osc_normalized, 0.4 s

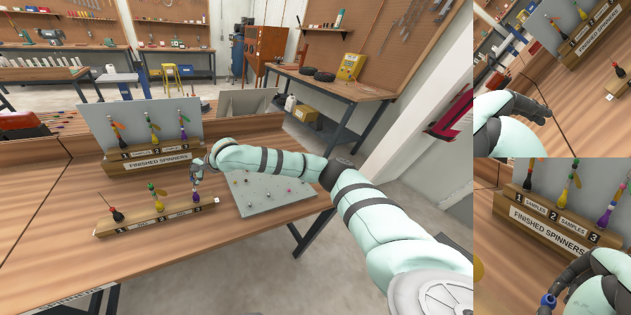R 545 -31 137, -6 44 -90, 99 14 0, 5, tips 15 25 91, 15 49 92, 6 37 57. L 307 402 318, 0 0 -100, -100 0 0, 81, tips 13 10 103, 18 -89 104, 3 -90 105. Base. Head -20 32. Camera 153 -30 549, 71 -29 -63, -34 -94 5

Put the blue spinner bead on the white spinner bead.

[0.000, -0.003, -0.247, 0.000, 0.000, 0.000, 0.96, 0.000, 0.000, 0.000, 0.000, 0.000, 0.000, 0.000, 0.000, 0.000, 0.000, 0.000, 0.000, 0.000, 0.000, 0.000, -1.00, 0.000, 0.000, 0.000, 0.000, 0.000, 0.000, 0.000, 0.000, 0.000, 0.000, 0.000, 0.000, 0.000, 0.000]
